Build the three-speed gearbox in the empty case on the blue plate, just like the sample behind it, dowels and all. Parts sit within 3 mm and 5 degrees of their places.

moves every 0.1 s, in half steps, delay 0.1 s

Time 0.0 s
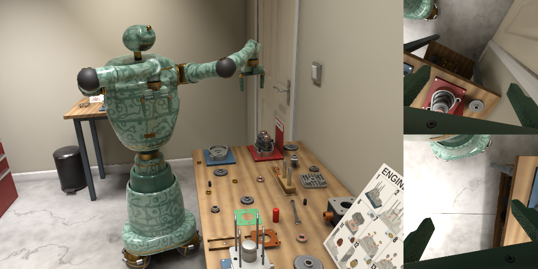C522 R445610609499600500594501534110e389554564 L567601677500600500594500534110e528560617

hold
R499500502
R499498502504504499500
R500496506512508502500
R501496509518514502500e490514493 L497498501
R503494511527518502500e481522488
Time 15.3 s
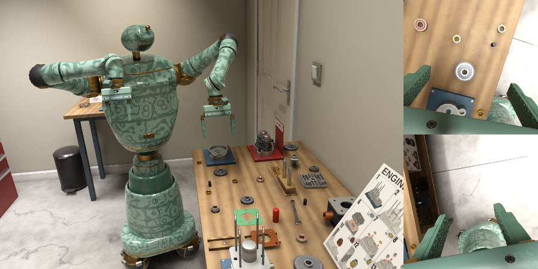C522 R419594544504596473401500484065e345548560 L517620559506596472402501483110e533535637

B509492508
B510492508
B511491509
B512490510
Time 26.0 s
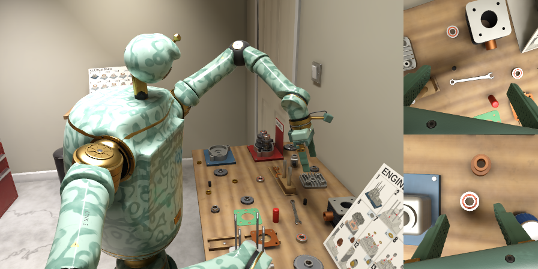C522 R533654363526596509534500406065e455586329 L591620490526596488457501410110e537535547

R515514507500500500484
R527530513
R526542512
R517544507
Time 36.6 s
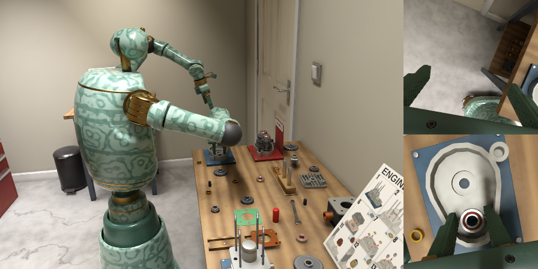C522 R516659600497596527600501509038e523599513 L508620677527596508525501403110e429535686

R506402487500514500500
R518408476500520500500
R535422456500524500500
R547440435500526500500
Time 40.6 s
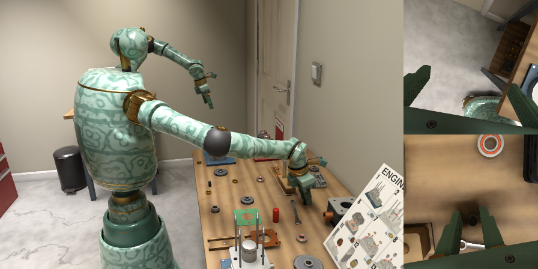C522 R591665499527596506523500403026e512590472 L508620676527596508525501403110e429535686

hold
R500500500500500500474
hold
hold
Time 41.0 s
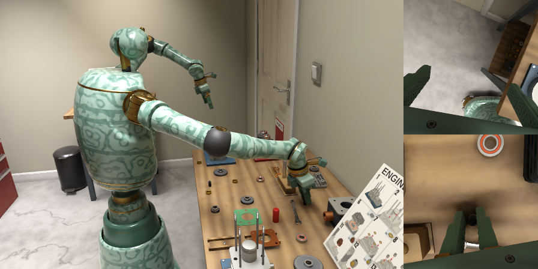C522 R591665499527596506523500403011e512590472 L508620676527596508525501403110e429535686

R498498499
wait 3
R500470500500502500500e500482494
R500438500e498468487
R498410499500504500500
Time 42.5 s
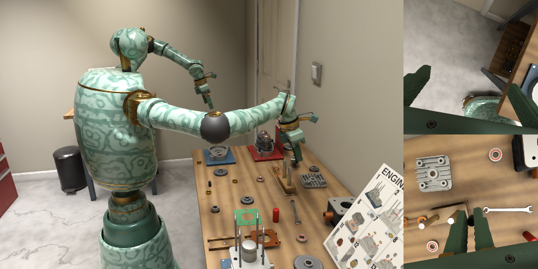C522 R584628513528596502509500400010e511576468 L508620676527596508525501403110e429535686

R447504601499514502500
R447510601499514502500
R450514600500514500500
R450518600502514501500
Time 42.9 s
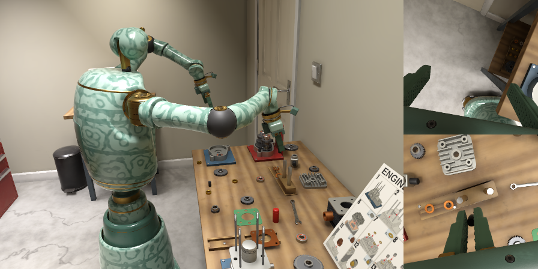C522 R573628534528596499499500400010e516575476 L508620676527596508525501403110e429535686

R451518598502514501500
R449522597500512500500
R449522597500512500500
R449524597502514501500e526496584
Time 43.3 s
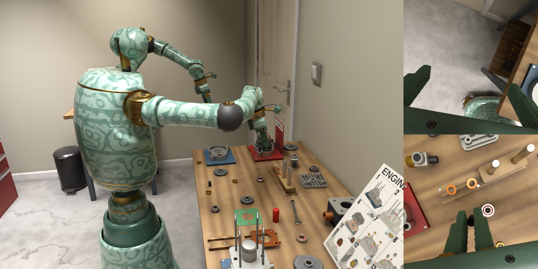C522 R562632555527596497489500401010e522575489 L508620676527596508525501403110e429535686

R451524596502514501500
R449526595500514500500
R449526597500514500500
R449528597502514501500
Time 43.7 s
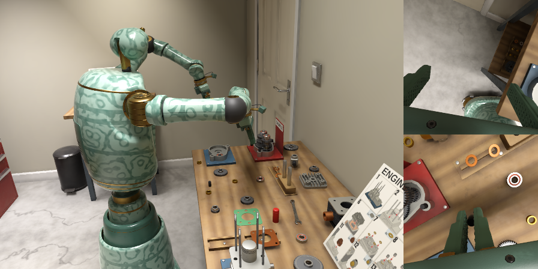C522 R552638575527596494478500402010e527575508 L508620676527596508525501403110e429535686

R449528597502514501500
R449528595503512499500
R449528595501512498500
R449528595500514500500
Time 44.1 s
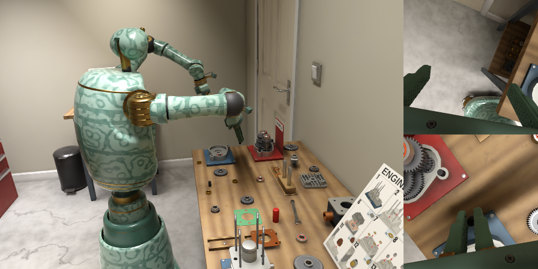C522 R541644596526596491469500405010e526577530 L508620676527596508525501403110e429535686

R450528591502514501500
R459524577502510501500
R469518558503506499500
R482510532503504499500
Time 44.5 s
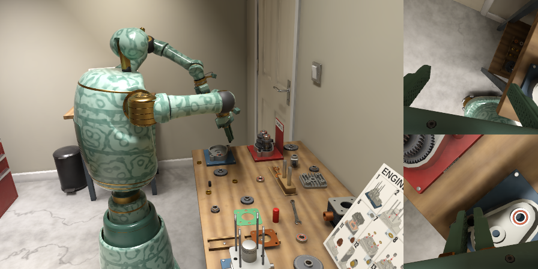C522 R531650615525596488460499409010e519581550 L508620676527596508525501403110e429535686

hold
hold
hold
R502504494498500499500
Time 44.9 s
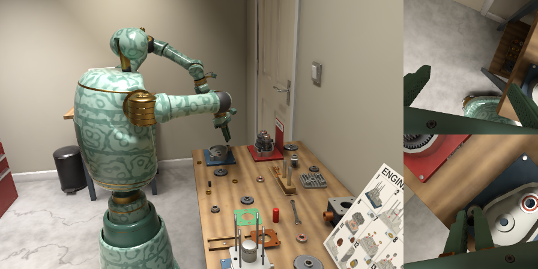C522 R529651619525596489458501409010e517582554 L508620676527596508525501403110e429535686

R502512492
R502516494
R501516496
R501516498
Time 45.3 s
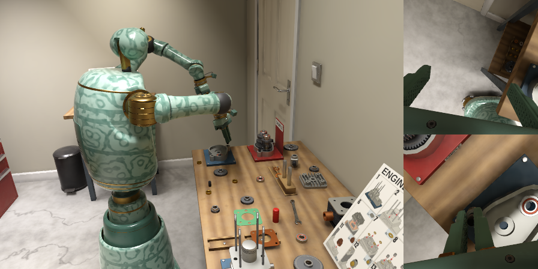C522 R529654618525596488458500409010e517584554 L508620676527596508525501403110e429535686

R500514500
R498514499
R498516499
R498518499
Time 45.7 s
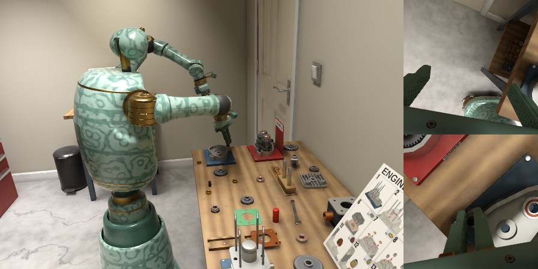C522 R529656618526596488458500409010e517585554 L507620676527596508525501403110e429535686

R498518499499500502500
hold
hold
R499504497
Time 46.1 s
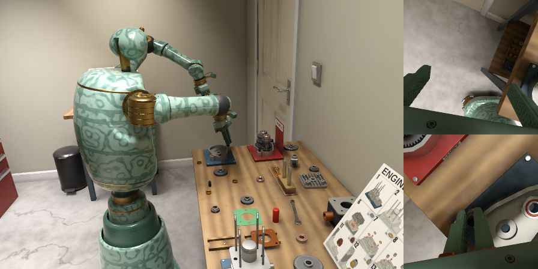C522 R529656618526596488458500409010e517585555 L507620676527596508525501403110e429535686

R499492497
R499480497
R498470499
R498478499
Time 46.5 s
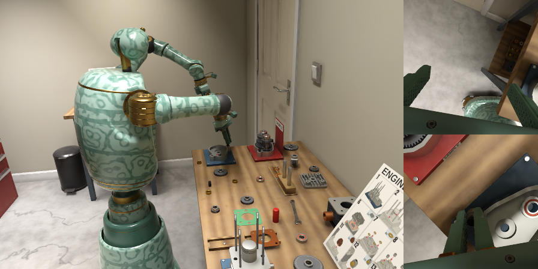C522 R529655618525596488458500409010e517584554 L508620676527596508525501403110e429535686

R498492499499500502500
hold
hold
hold
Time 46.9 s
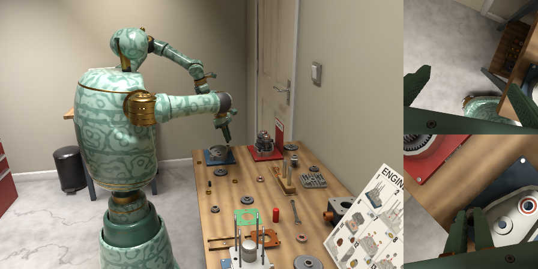C522 R529652618524596488458499409010e517583554 L508620676527596508525501403110e429535686

hold
hold
R498500499
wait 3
R499504502501500503500
R499510502503500505500
R500514500503500503500
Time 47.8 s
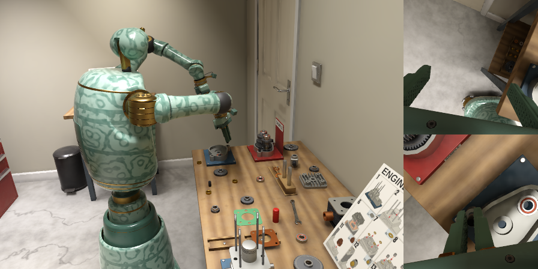C522 R529652618524596488458499409010e517583554 L508620676527596508525501403110e429535686

R500514500
R500514500
R500516500
R498516499
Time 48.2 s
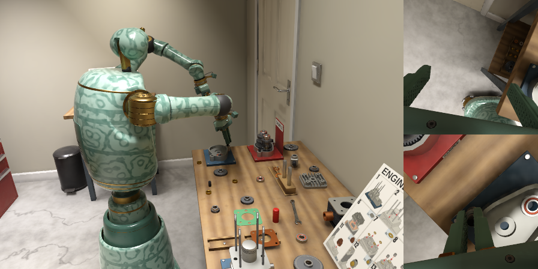C522 R529656618523597489458500409010e517585554 L508620676527596508525501403110e429535686

R500514500
R500510500
hold
hold
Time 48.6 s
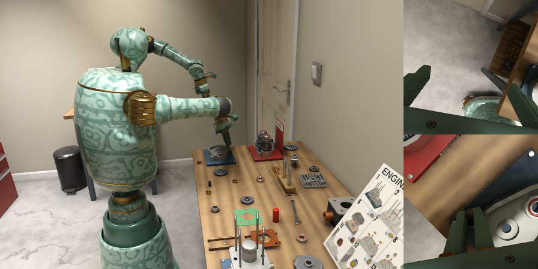C522 R529659618522597489458500409010e517587554 L508620676527596508525501403110e429535686

R500500500502500501510
R500500500502500501509
hold
hold
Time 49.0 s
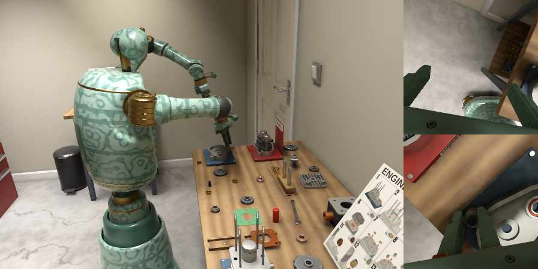C522 R529659618522597490458500409020e517587554 L508620676527596508525501403110e429535686

R499484497500500500540
R499456497501500498540
R502438492501498498534
R505438476
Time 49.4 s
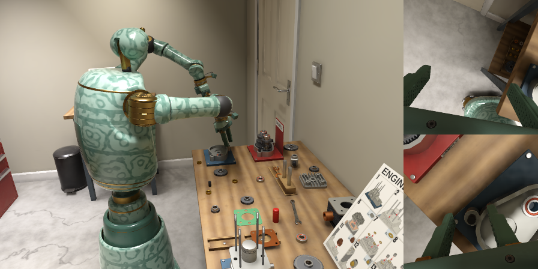C522 R529655618523597490458501409059e518585553 L508620676527596508525501403110e429535686

R514450450500498500500
R523466419498496499500
R528478398498496499500
R528488389500496500500
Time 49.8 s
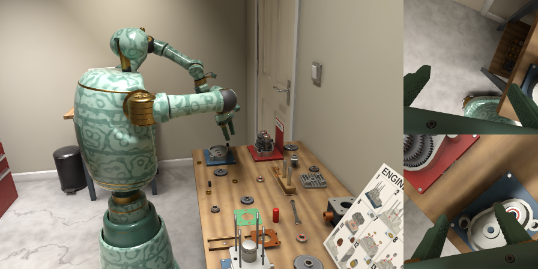C522 R532644608524597491460501408065e523578542 L508620676527596508525500403110e429535686

R529494387499496502500
R531498386497496501500e509492390
R531500388498496499500
R528502389498494499500
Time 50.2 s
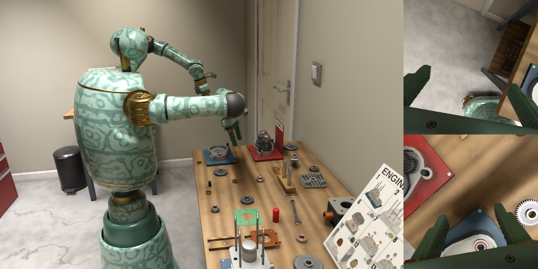C522 R538642585524597492463501407065e527576519 L508620676527596508525500403110e429535686

R529502387
R531502388498496499500
R530504390498496499500
R529504387498496499500
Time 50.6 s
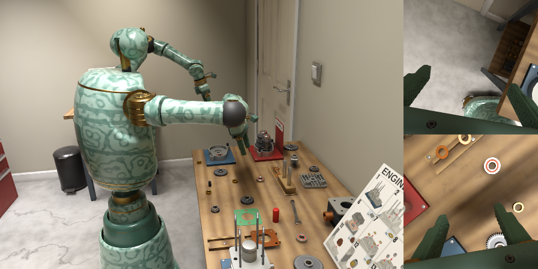C522 R545643561525597492466501406065e524577495 L508620676527596508525500403110e429535686

R529504387500496500500
R528504389500494500500
R530504390498494499500
R528506389498496499500
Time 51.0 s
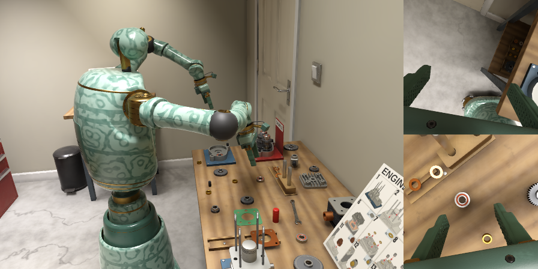C522 R551644538525597493470501405065e515578474 L508620676527596508525501403110e429535686

R528506391498496499500
R528506389500496500500
R530506390501496498500
R528506391499496497500
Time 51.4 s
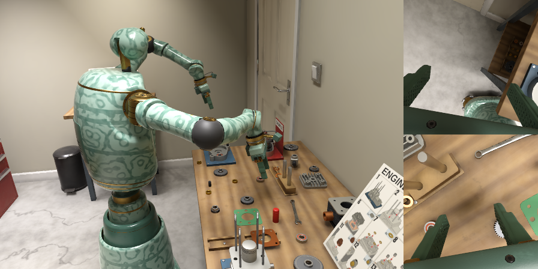C522 R558645515525597494473501404065e503578460 L508620676527596508525501403110e429535686

R528506389498496499500
R528506391500494500500
R528508391500494500500
R528510391
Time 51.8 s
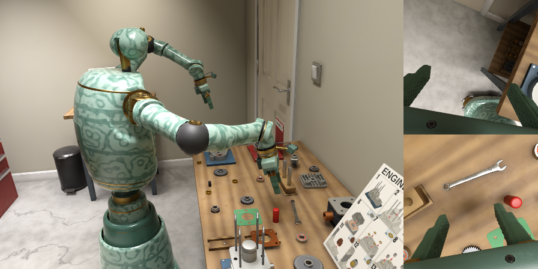C522 R564647491526596495477501403065e493577452 L508620676527596508525501403110e429535686

R530512392499496497500
R530514392499494497500
R526518397500494500500
R524524403500496500500
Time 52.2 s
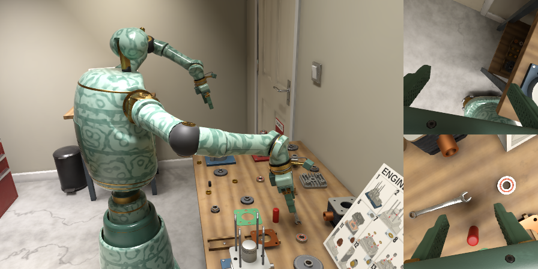C522 R571649468527596495480501402065e490577450 L508620676527596508525501403110e429535686

R519534424499496497500
R512542455
R505534483
hold
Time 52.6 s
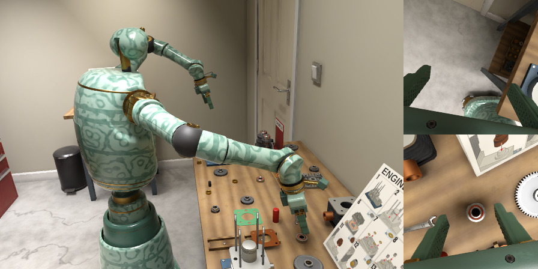C522 R575656452528596496483501401065e492579451 L508620676527596508525501403110e429535686

R499502502500500500500
hold
R500500500
hold
hold
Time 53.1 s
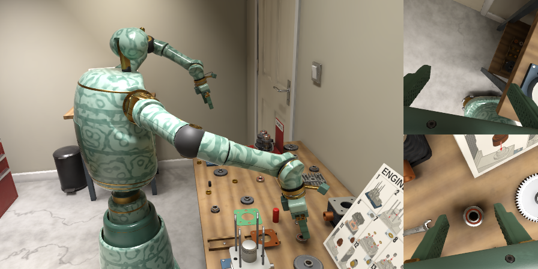C522 R575659451528596496483501401065e493579452 L508620676527596508525501403110e429535686

hold
R496518501500500500484
R493536502
R495538503
R497528501
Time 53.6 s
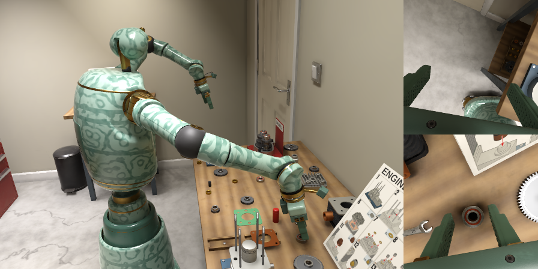C522 R575662451528596496483501402049e494580452 L508620676527596508525501403110e429535686

R498514499
R498504499497500501500
hold
R500498500500500500460
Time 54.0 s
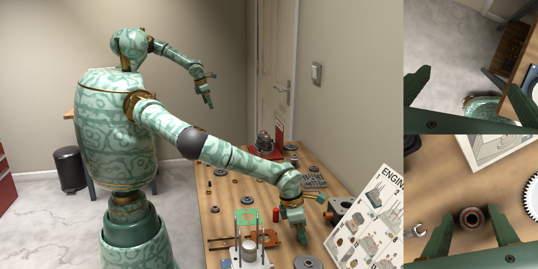C522 R574666451527596495483500401049e495582453 L508620676527596508525501403110e429535686

R498498499500500500460
R498498499500500500463
R500498500
hold
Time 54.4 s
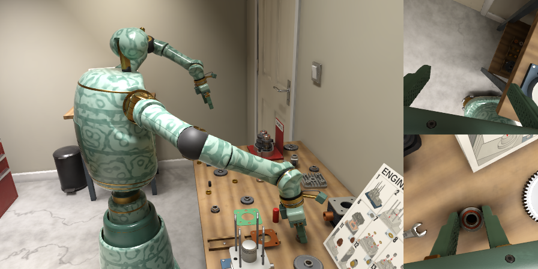C522 R574666451527596495483500401033e495582453 L508620676527596508525501403110e429535686

hold
hold
R498470499
R497438501500498500500
R495414509500494500500
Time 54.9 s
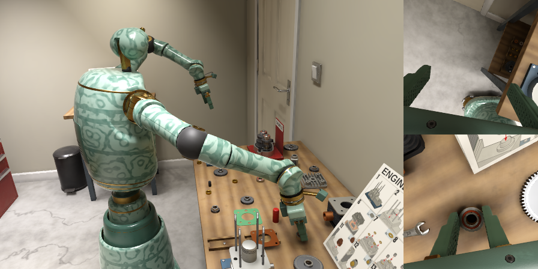C522 R574662451527596495483500401033e494581453 L508620676527596508525501403110e429535686

R491408522500492500500
R483418549500490500500
R473436573502488501500
R466456594502486501500
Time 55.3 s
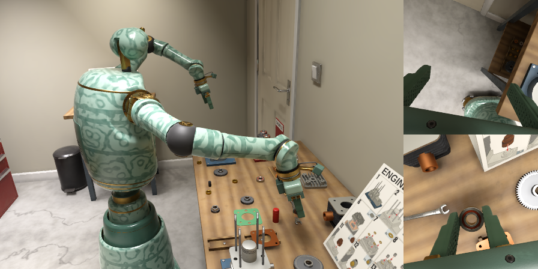C522 R572645459528596497489500401033e488576449 L508620676527596508525501403110e429535686

R463470604500486500500
R462482610500486500500
R462490610502486501500
R459494611501486503500
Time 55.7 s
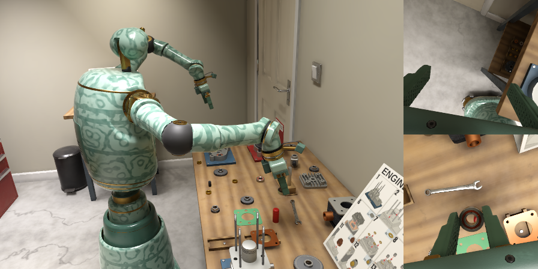C522 R564639480528596499499499400033e485575447 L508620676527596508525501403110e429535686

R459496611501484503500
R461498611500484500500
R462500610500486500500
R459502611502486501500
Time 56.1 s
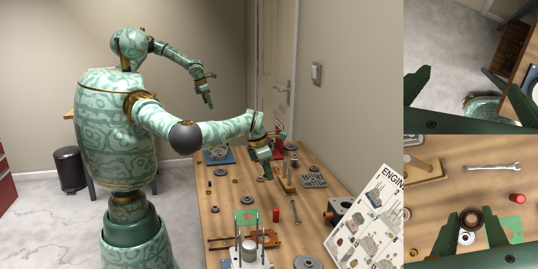C522 R556638503528596502510499401033e490576450 L508620676527596508525501403110e429535686

R459502611502486501500e548510534
R462502610500486500500e554510542
R462502610500484500500e559510552
R460504607502484501500
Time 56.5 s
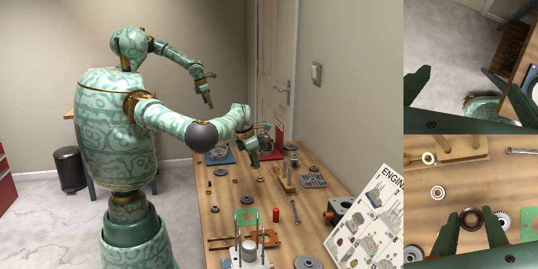C522 R547639527527596505521499402033e500579457 L508620676527596508525501403110e429535686

R462504608502486501500
R460504609500486500500
R460506609500486500500
R460506609500486500500
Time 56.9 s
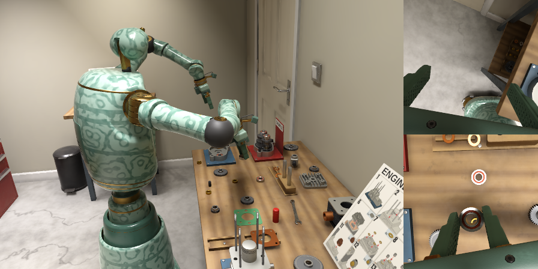C522 R539640550526596508531500405033e513582472 L508620676527596508525501403110e429535686

R460506609502486501500
R462506608502486501500
R460508607500484500500
R460508607500484500500
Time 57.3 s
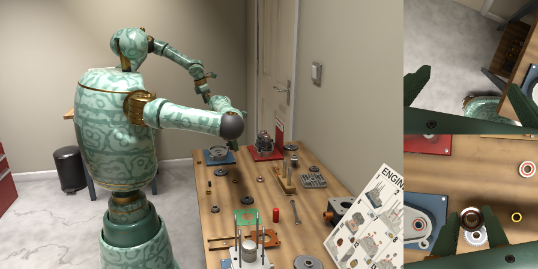C522 R531642573525596511541500409033e523585492 L508620676527596508525501403110e429535686

R460510607502486501500
R460512607503486499500
R461516605503486499500
R463522599502486501500
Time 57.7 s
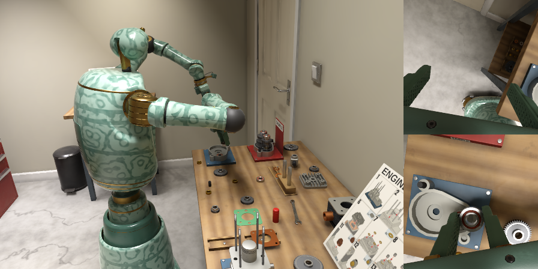C522 R522645596524596513550500414033e526587516 L508620676527596508525501403110e429535686

R466530588500488500500
R478538558500490500500
R489540530502494501500
R498526508
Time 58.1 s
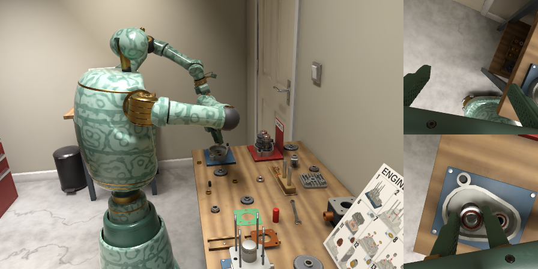C522 R516652612522596515557499418033e523592534 L507620677527596508525501403110e429535686

hold
hold
R500498500
R500500500
R500508500
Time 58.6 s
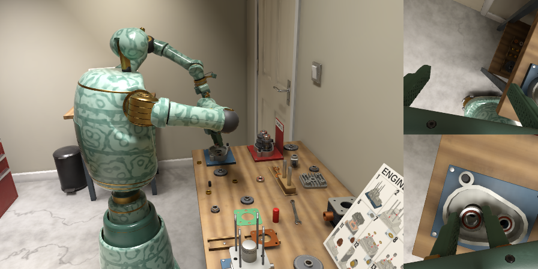C522 R516654612522596516557500418033e523595534 L508620676527596508525501403110e429535686

R499514497
R499516497
R498516499
R498514499
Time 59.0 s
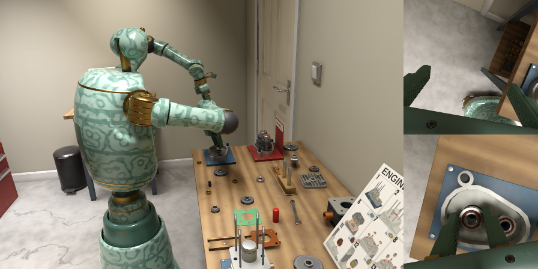C522 R516657612522596516557500418033e522596534 L508620676527596508525501403110e429535686

R500512500
R500512500
R498514499
R498514499
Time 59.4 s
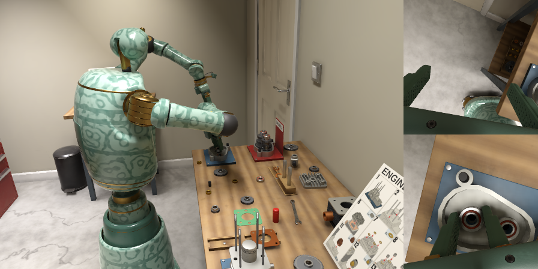C522 R516660612522596516557500418033e522598534 L508620676527596508525501403110e429535686

R500512500
R500508500
hold
hold
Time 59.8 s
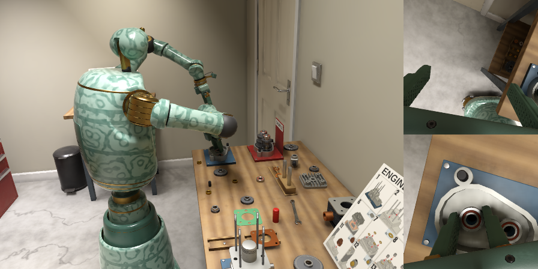C522 R516662612522596516557500418033e521600534 L507620676527596508525501403110e429535686

R500504500500500500510
R500504500500500500509
R499500502
R499476502
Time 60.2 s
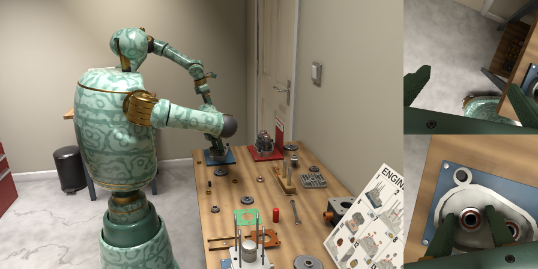C522 R516662612522596516557500418042e521600534 L507620676527596508525501403110e429535686

R500450500500500500503
R504442495
R509450484
R530460463
